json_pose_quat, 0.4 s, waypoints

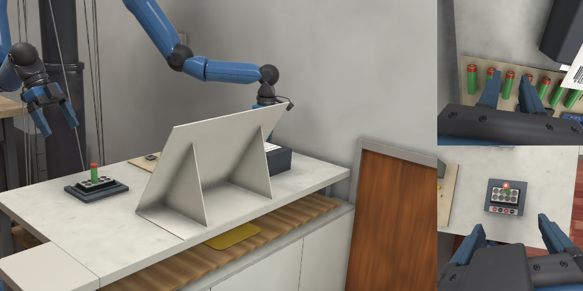R 511 -31 174, 39 37 -84, 69 -73 0, 94. L 394 651 61, 0 0 -100, 44 -90 0, 33. Base. Camera 1901 -63 562, -90 32 -31, 33 94 4
{"right": {"position": [0.511, -0.031, 0.174], "rotation": [0.106, -0.892, -0.355, -0.260], "gripper": 0.094}, "left": {"position": [0.394, 0.651, 0.061], "rotation": [0.001, 0.974, 0.225, 0.001], "gripper": 0.033}, "base": [0.000, 0.000, 0.000]}

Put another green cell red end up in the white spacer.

{"right": {"position": [0.511, -0.032, 0.174]}, "left": {"position": [0.396, 0.651, 0.054], "rotation": [-0.002, 0.975, 0.224, -0.001]}}
